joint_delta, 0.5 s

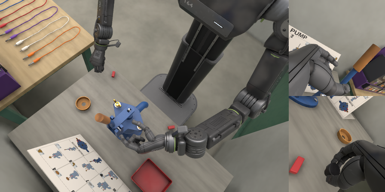R joints -5 58 -49 90 3 -12 49, 331 -320 63, 0 1 -100, 93 37 0, 22, tips 13 20 104, 20 55 105, 6 54 105, -9 36 47, -18 35 43. L joints 7 20 -13 103 75 -42 39, 519 64 378, 4 -99 -14, -99 -6 13, 29, tips 12 -11 104, 12 -68 105, 5 -37 62, -8 -34 56, -18 -33 50. Torso joints 899. Base. Camera 616 144 962, -34 -20 -92, -68 73 9

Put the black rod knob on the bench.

R494436521396476548491485t501518495i499492498m499491497r500500500l500500500 L552439522407634485501501t500500500i500500500m500500500r500500500l500500500 B500500500
